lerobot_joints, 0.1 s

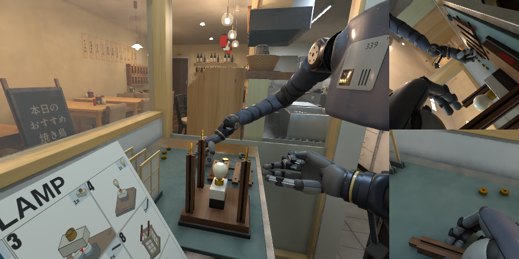R joints 3 61 -33 105 40 -28 60, 480 -287 31, 10 49 -87, 98 -19 0, 15, tips 15 31 124, 24 60 125, 6 60 125, -10 40 64, -21 39 58. L joints 46 62 -121 136 -85 -50 24, 328 93 173, 98 -20 -4, 20 98 7, 36, tips 15 -22 125, 24 -72 126, 6 -72 125, -10 -40 66, -21 -39 60. Torso joints 764. Base. Camera 482 520 380, 4 -97 -24, -100 -5 2
{"right_j1.pos": 2.6, "right_j2.pos": 60.6, "right_j3.pos": -32.6, "right_j4.pos": 104.8, "right_j5.pos": 40.3, "right_j6.pos": -27.6, "right_j7.pos": 59.7, "right_grip.pos": 16, "right_thumb_x.pos": 15.3, "right_thumb_y.pos": 30.5, "right_thumb_z.pos": 123.9, "right_index_x.pos": 23.7, "right_index_y.pos": 60.4, "right_index_z.pos": 124.7, "right_middle_x.pos": 6.3, "right_middle_y.pos": 60.4, "right_middle_z.pos": 125.4, "right_ring_x.pos": -10.0, "right_ring_y.pos": 40.1, "right_ring_z.pos": 63.9, "right_little_x.pos": -21.0, "right_little_y.pos": 39.1, "right_little_z.pos": 57.7, "left_j1.pos": 46.3, "left_j2.pos": 62.3, "left_j3.pos": -121.0, "left_j4.pos": 136.4, "left_j5.pos": -84.9, "left_j6.pos": -50.2, "left_j7.pos": 24.3, "left_grip.pos": 37, "left_thumb_x.pos": 14.6, "left_thumb_y.pos": -21.6, "left_thumb_z.pos": 124.5, "left_index_x.pos": 23.7, "left_index_y.pos": -72.0, "left_index_z.pos": 125.8, "left_middle_x.pos": 6.1, "left_middle_y.pos": -72.2, "left_middle_z.pos": 125.0, "left_ring_x.pos": -10.2, "left_ring_y.pos": -40.3, "left_ring_z.pos": 65.9, "left_little_x.pos": -21.2, "left_little_y.pos": -38.9, "left_little_z.pos": 59.5, "t1.pos": 764.4, "forward.pos": 0.0, "left.pos": 0.0, "turn_left.pos": 0.0}

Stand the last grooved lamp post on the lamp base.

{"right_j1.pos": 2.7, "right_j2.pos": 61.5, "right_j3.pos": -32.3, "right_j4.pos": 105.8, "right_j5.pos": 40.9, "right_j6.pos": -28.4, "right_j7.pos": 60.0, "right_grip.pos": 0, "right_thumb_x.pos": 17.1, "right_thumb_y.pos": 48.7, "right_thumb_z.pos": 118.1, "right_index_x.pos": 22.7, "right_index_y.pos": 52.4, "right_index_z.pos": 122.3, "right_middle_x.pos": 5.3, "right_middle_y.pos": 49.6, "right_middle_z.pos": 120.6, "right_ring_x.pos": -10.0, "right_ring_y.pos": 40.0, "right_ring_z.pos": 60.9, "right_little_x.pos": -20.2, "right_little_y.pos": 39.1, "right_little_z.pos": 55.2, "left_j1.pos": 46.3, "left_j2.pos": 62.4, "left_j3.pos": -121.0, "left_j4.pos": 136.4, "left_j5.pos": -84.9, "left_j6.pos": -50.2, "left_j7.pos": 24.3, "left_grip.pos": 37, "left_thumb_x.pos": 14.7, "left_thumb_y.pos": -21.5, "left_thumb_z.pos": 124.5, "left_index_x.pos": 23.7, "left_index_y.pos": -72.1, "left_index_z.pos": 125.8, "left_middle_x.pos": 6.1, "left_middle_y.pos": -72.3, "left_middle_z.pos": 124.9, "left_ring_x.pos": -10.2, "left_ring_y.pos": -40.2, "left_ring_z.pos": 65.9, "left_little_x.pos": -21.6, "left_little_y.pos": -39.1, "left_little_z.pos": 58.9, "t1.pos": 764.4, "forward.pos": 0.0, "left.pos": 0.0, "turn_left.pos": 0.0}
